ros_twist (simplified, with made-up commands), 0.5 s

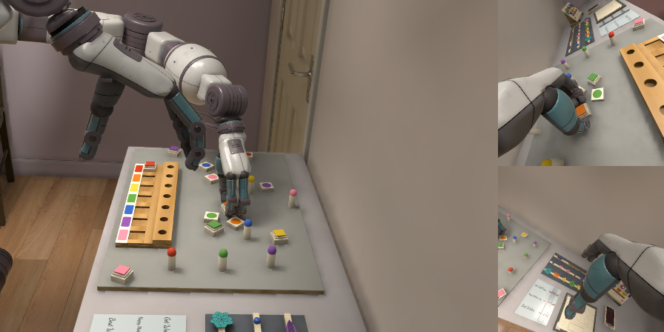R 617 -559 389, 0 0 -100, 100 0 0, 119, tips 21 -14 152, 30 130 154, 6 130 155. L 782 -91 38, 0 -1 -100, -31 95 -1, 41, tips 21 -27 153, 34 -89 155, 9 -89 155. Base. Camera 691 -1272 722, 10 89 -44, 99 -7 8

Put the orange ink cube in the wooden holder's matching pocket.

right_twist: {linear: {x: 0.000, y: 0.000, z: 0.000}, angular: {x: 0.00, y: 0.00, z: 0.00}}
right_gripper: {position: 0.119}
right_thumb: {thumb_x: 0.000, thumb_y: 0.000, thumb_z: 0.000}
right_index: {index_x: 0.000, index_y: 0.000, index_z: 0.000}
right_middle: {middle_x: 0.000, middle_y: 0.000, middle_z: 0.000}
left_twist: {linear: {x: 0.000, y: 0.000, z: -0.002}, angular: {x: 0.00, y: 0.00, z: 0.00}}
left_gripper: {position: 0.035}
left_thumb: {thumb_x: 0.000, thumb_y: -0.011, thumb_z: 0.000}
left_index: {index_x: 0.000, index_y: 0.010, index_z: 0.000}
left_middle: {middle_x: 0.000, middle_y: 0.009, middle_z: 0.000}
cmd_vel: {linear: {x: 0.000, y: 0.000}, angular: {z: 0.000}}
